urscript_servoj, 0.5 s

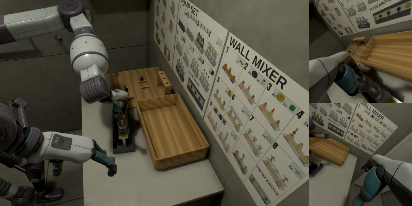R joints 61 60 -17 125 60 -99 38, 614 -357 1209, 0 0 -100, 100 0 0, 119, tips 21 -14 152, 30 130 154, 6 130 154. L joints 115 19 -107 99 73 -103 142, 696 8 1035, -1 -2 -100, -46 -89 2, 14, tips 21 -35 153, 23 -85 155, 9 -54 93. Torso joints 514. Camera 764 -637 1711, 10 72 -69, 99 -11 2
servoj([1.0721, 1.0542, -0.2915, 2.1755, 1.0542, -1.7288, 0.6671]) # right
rq_move(0) # right
set_thumb([0.021, -0.014, 0.152]) # right
set_index([0.030, 0.130, 0.154]) # right
set_middle([0.006, 0.130, 0.154]) # right
servoj([2.0152, 0.3321, -1.8634, 1.7363, 1.2656, -1.7952, 2.4755]) # left
rq_move(225) # left
set_thumb([0.021, -0.035, 0.153]) # left
set_index([0.023, -0.085, 0.155]) # left
set_middle([0.009, -0.054, 0.093]) # left
set_torso([0.514])

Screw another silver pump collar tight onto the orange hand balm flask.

servoj([1.0718, 1.0548, -0.2894, 2.1764, 1.0559, -1.7282, 0.6675]) # right
set_middle([0.006, 0.130, 0.155]) # right
servoj([2.0689, 0.5691, -1.9264, 1.9655, 0.9582, -1.2054, 1.5876]) # left
rq_move(255) # left
set_thumb([0.022, -0.045, 0.150]) # left
set_index([0.025, -0.072, 0.152]) # left
set_middle([0.009, -0.054, 0.085]) # left
